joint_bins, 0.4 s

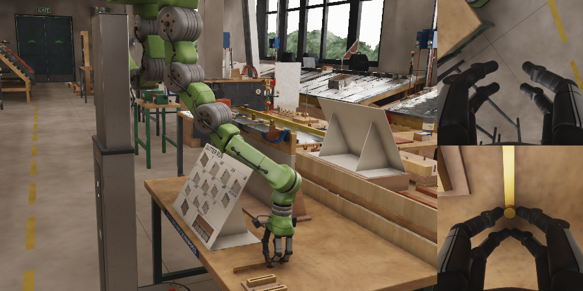R joints 58 6 26 34 153 81 12, 277 -540 23, -7 0 -100, 3 100 0, 16, tips 18 -16 147, 18 16 147, -18 7 147, -18 -7 147. L joints 97 -22 82 54 117 152 -15, 32 589 352, 0 0 -100, -82 57 0, 33, tips 19 24 146, 18 -25 147, -18 -24 147, -18 24 147. Torso joints 834. Base. Camera -346 -1557 647, 38 90 -22, 92 -38 2

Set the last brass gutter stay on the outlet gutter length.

128 124 133 131 126 133 126 0 128 147 118 128 102 113 128 104 111 128 152 111 128 128 128 128 128 128 128 67 128 128 128 128 128 128 128 128 128 128 128 128 128 128 128 128
